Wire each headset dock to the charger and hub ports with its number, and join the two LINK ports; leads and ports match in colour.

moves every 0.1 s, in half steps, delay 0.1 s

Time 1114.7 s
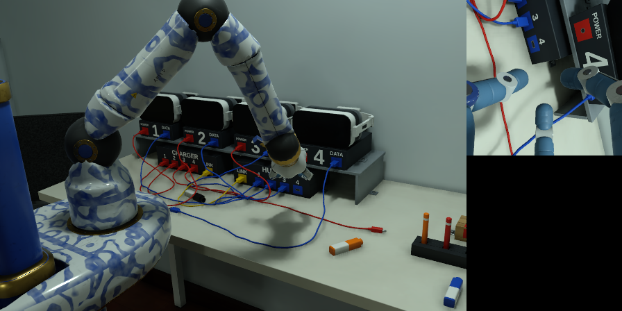C519 R530618553511555583590459516035t500475646i522513647m478513647e487512485

R417516515500462500500
R418514513500462500500
R417514515499462502500
R417514515499462502500
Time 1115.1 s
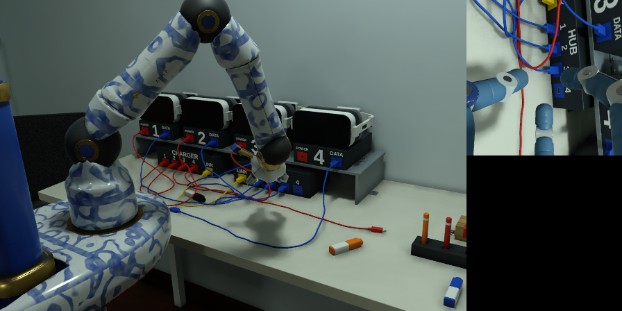C519 R511622556488556582582459540035t500475646i522513647m478513647e488513488

R417514515500462500500
R418514513498462499500
R422516514498462499500
R419518516500462500500
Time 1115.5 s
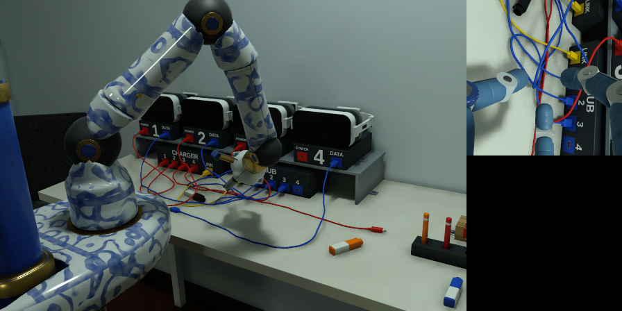C519 R492625559466557575567459562035t500475646i522513647m478513647e489514494

R420520514500462500500
R420526512498462499500
R425534511498462499500e514526536
R429544511500462500500
